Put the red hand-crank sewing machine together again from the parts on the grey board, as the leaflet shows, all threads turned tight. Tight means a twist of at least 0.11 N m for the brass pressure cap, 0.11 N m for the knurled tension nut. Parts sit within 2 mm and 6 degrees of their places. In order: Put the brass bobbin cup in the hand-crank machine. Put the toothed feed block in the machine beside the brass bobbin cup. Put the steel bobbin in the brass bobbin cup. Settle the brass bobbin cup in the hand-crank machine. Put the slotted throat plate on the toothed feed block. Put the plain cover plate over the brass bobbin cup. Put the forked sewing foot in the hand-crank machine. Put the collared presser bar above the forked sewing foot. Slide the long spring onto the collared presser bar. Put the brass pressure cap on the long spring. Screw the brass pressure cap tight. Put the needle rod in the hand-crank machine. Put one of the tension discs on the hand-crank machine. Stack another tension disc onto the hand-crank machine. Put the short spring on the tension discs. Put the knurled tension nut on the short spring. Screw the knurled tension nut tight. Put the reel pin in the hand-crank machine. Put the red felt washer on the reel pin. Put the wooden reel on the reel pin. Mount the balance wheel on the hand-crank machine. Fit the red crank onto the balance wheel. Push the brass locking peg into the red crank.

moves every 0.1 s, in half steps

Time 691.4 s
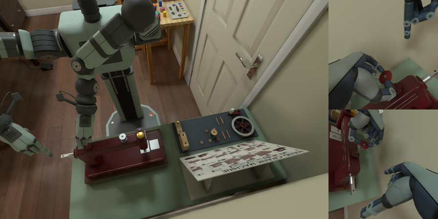C557 R400633303500600501583500444061t513490603i513590604m505537562r492534555e328578360 L430640310471593479476514596013t514478590i514443592m505463556r492466550e486559370

L501510504
L502510503
L502510503
L501508504
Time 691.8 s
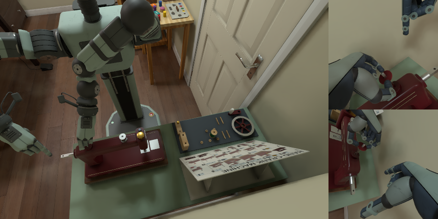C557 R400633303500600501583500444061t513490603i513590604m505537562r492534555e328578360 L430643310471593479476514596013t514478590i514443592m505463556r492466550e485560369

L501508504
L502510503
L501510504
L501510504
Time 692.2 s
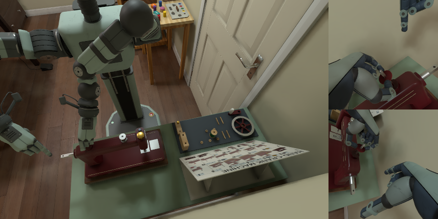C557 R400633303500600501583500444061t513490603i513590604m505537562r492534555e328578360 L430645310471593479476514596013t514478590i514443592m505463556r492466550e485561368

L502510503
L502494503
hold
hold
